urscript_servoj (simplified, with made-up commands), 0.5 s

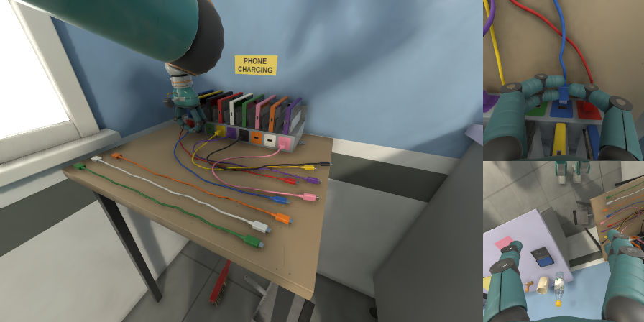R joints 117 52 -54 97 120 -115 -8, 361 -92 446, 0 0 -100, 0 100 0, 126, tips 0 -75 146, 12 74 147, -12 74 147. L joints 76 24 101 64 -64 -90 -144, 449 596 24, 4 -2 -100, -33 94 -3, 7, tips 0 15 129, 12 -7 130, -12 -13 131. Torso joints 477. Base. Head 46 31. Camera 171 65 254, 60 62 -52, 72 -70 0
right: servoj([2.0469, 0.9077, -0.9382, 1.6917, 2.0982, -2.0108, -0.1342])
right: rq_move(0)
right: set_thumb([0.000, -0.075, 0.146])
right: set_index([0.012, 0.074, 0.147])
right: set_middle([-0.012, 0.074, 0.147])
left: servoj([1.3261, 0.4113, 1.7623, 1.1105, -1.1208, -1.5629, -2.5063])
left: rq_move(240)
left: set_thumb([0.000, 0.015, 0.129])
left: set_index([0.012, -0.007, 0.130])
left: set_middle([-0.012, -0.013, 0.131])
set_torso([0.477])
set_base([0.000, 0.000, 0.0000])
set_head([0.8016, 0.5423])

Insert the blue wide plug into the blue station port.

right: servoj([2.0465, 0.9059, -0.9392, 1.6887, 2.0966, -2.0111, -0.1360])
left: servoj([1.3192, 0.4510, 1.7302, 0.9727, -1.1507, -1.5377, -2.4124])
left: rq_move(255)
left: set_thumb([0.000, 0.002, 0.122])
left: set_index([0.012, 0.002, 0.125])
left: set_middle([-0.012, -0.002, 0.125])
set_base([0.000, 0.000, 0.0001])
set_head([0.7992, 0.5408])
